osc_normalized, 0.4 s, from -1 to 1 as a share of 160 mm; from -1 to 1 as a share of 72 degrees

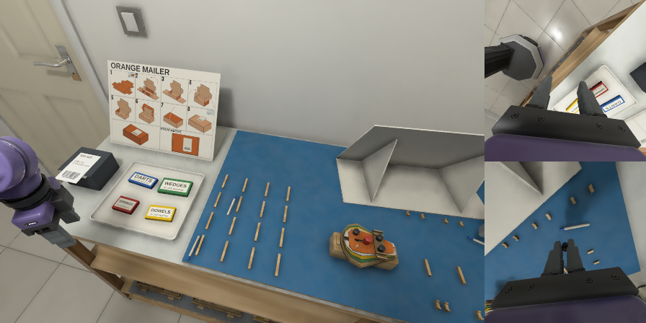R 450 -589 77, 0 0 -100, -51 -86 0, 13. L 358 399 146, 0 0 -100, 93 37 0, 50. Base. Camera 130 5 623, 69 4 -72, 6 -100 0

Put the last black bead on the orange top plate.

[-0.101, 0.571, 0.093, 0.000, -0.002, 0.213, 1.00, 0.000, 0.000, 0.000, 0.000, 0.000, 0.000, -0.06, 0.000, 0.000, 0.000]
